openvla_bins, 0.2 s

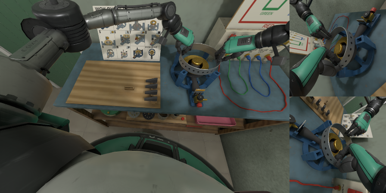R 389 -188 494, 13 16 98, -95 -26 17, 0, tips 15 41 124, 24 52 126, 7 53 125, -10 43 56, -22 41 51. L 200 -243 529, 15 17 97, -95 -26 19, 0, tips 15 -42 124, 24 -53 126, 5 -54 124, -10 -43 56, -22 -41 51. Base. Head 14 57. Camera 512, -2 -47 -88

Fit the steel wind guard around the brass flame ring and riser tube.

128 129 130 128 128 128 0 128 128 128 128 128 128 128 128 128 128 128 128 128 128 128 128 129 129 128 128 128 0 128 128 128 128 128 128 128 128 128 128 128 128 128 128 128 128 128 128 128 128
